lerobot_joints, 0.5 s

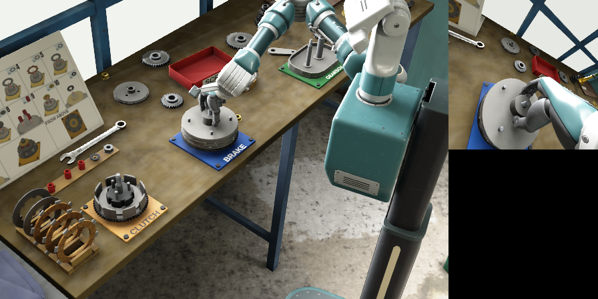R joints 106 34 -113 120 -116 94 -54, 496 -100 941, 0 0 -100, 76 -65 0, 45, tips 15 17 124, 24 76 125, 6 76 125, -10 40 66, -21 39 60. Torso joints 663. Base. Camera -75 1145 2044, 29 -69 -67, -91 -42 3
{"j1.pos": 105.7, "j2.pos": 34.2, "j3.pos": -112.5, "j4.pos": 119.6, "j5.pos": -115.7, "j6.pos": 93.6, "j7.pos": -53.6, "grip.pos": 46, "thumb_x.pos": 15.4, "thumb_y.pos": 16.8, "thumb_z.pos": 124.4, "index_x.pos": 23.7, "index_y.pos": 76.2, "index_z.pos": 125.3, "middle_x.pos": 5.9, "middle_y.pos": 76.5, "middle_z.pos": 124.9, "ring_x.pos": -9.7, "ring_y.pos": 40.3, "ring_z.pos": 66.3, "little_x.pos": -21.0, "little_y.pos": 38.9, "little_z.pos": 59.9, "t1.pos": 662.5, "forward.pos": 0.0, "left.pos": 0.0, "turn_left.pos": 0.0}

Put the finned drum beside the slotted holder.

{"j1.pos": 105.7, "j2.pos": 34.2, "j3.pos": -112.5, "j4.pos": 119.6, "j5.pos": -115.7, "j6.pos": 93.6, "j7.pos": -53.6, "grip.pos": 23, "thumb_x.pos": 18.7, "thumb_y.pos": 58.5, "thumb_z.pos": 110.0, "index_x.pos": 21.7, "index_y.pos": 53.9, "index_z.pos": 119.9, "middle_x.pos": 5.9, "middle_y.pos": 55.2, "middle_z.pos": 118.6, "ring_x.pos": -9.7, "ring_y.pos": 40.3, "ring_z.pos": 63.3, "little_x.pos": -20.6, "little_y.pos": 38.9, "little_z.pos": 56.4, "t1.pos": 662.5, "forward.pos": 0.0, "left.pos": -0.2, "turn_left.pos": 0.0}
